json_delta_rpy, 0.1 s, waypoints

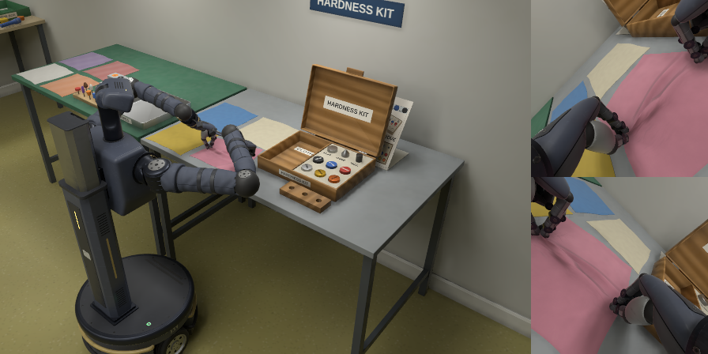R 491 -247 15, 2 0 -100, 98 18 2, 0, tips 14 47 124, 24 47 125, 4 48 125, -10 40 58, -21 40 53. L 502 -33 16, 2 0 -100, -97 24 -2, 0, tips 15 -35 125, 23 -47 125, 7 -49 126, -10 -41 57, -22 -41 52. Base. Camera -839 -1489 1123, 64 54 -55, 64 -77 -1

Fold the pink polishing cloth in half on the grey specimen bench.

{"right": {"position": {"x": 0.6, "y": -0.2, "z": -0.5}, "thumb": {"thumb_x": 3.4, "thumb_y": 23.5, "thumb_z": -11.3}, "index": {"index_x": -5.1, "index_y": -11.8, "index_z": -5.6}, "middle": {"middle_x": 1.2, "middle_y": -11.3, "middle_z": -6.7}, "ring": {"ring_x": -0.6, "ring_y": 0.6, "ring_z": -0.5}, "little": {"little_x": 0.4, "little_y": 0.3, "little_z": -0.5}}, "left": {"position": {"x": 0.8, "y": -0.1, "z": -2.2}, "rotation": {"roll": -0.2, "pitch": -0.3, "yaw": 0.0}, "thumb": {"thumb_x": 2.9, "thumb_y": -29.6, "thumb_z": -12.9}, "index": {"index_x": -3.6, "index_y": 12.3, "index_z": -5.7}, "middle": {"middle_x": -3.3, "middle_y": 14.4, "middle_z": -8.1}, "ring": {"ring_x": 0.1, "ring_y": -0.4, "ring_z": -0.4}, "little": {"little_x": 0.2, "little_y": -0.5, "little_z": -0.6}}, "base": {"forward": -0.1, "left": 0.0, "turn_left": 0.0}}
